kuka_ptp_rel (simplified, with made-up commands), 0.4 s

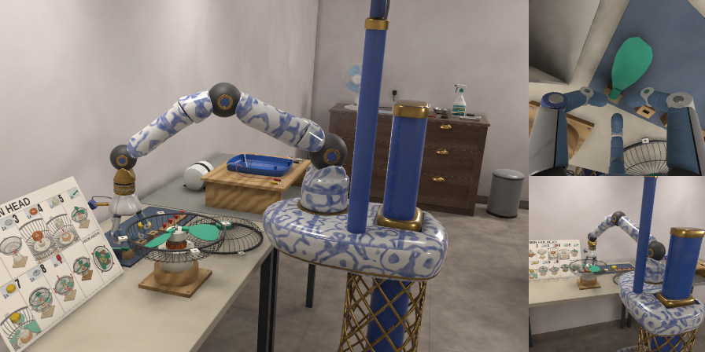R joints -24 58 1 69 -1 52 115, 593 242 51, 1 0 -100, 1 -100 0, 30, tips 0 -23 132, 19 12 132, -20 12 132. Torso joints 574. Base. Camera -200 1497 682, 28 -92 -28, -95 -30 4

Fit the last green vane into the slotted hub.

PTP_REL {A1 -0.16, A2 2.79, A3 -0.28, A4 -0.58, A5 0.31, A6 -2.22, A7 0.34}
GRIP(18.7)
SET_thumb({thumb_x 0.0, thumb_y 6.2, thumb_z 0.0})
SET_index({index_x -4.1, index_y -3.0, index_z 0.1})
SET_middle({middle_x 4.1, middle_y -3.0, middle_z 0.1})
